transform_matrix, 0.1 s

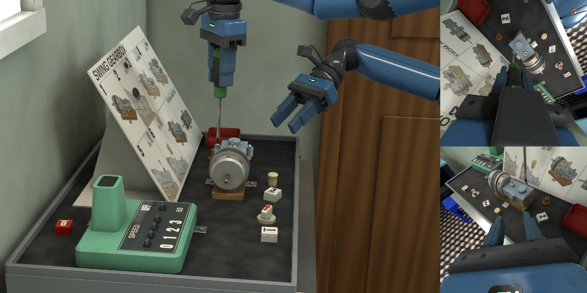R 556 -148 99, 53 65 -55, 78 -63 0, 42. L 682 -64 211, 3 -1 -100, -68 73 -2, 30. Base. Camera 428 1333 596, 17 -92 -35, -98 -18 2
right matrix: 0.340 0.779 0.526 0.556 0.427 -0.626 0.652 -0.148 0.838 0.003 -0.545 0.099; gripper: 0.042
left matrix: -0.735 -0.678 0.028 0.682 -0.678 0.735 -0.007 -0.064 -0.016 -0.024 -1.000 0.211; gripper: 0.030
base: 0.000 0.000 0.000

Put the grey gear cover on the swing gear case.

right matrix: 0.340 0.779 0.526 0.556 0.427 -0.626 0.652 -0.149 0.838 0.003 -0.546 0.099
left matrix: -0.740 -0.672 0.015 0.681 -0.672 0.740 -0.005 -0.064 -0.007 -0.013 -1.000 0.208; gripper: 0.000
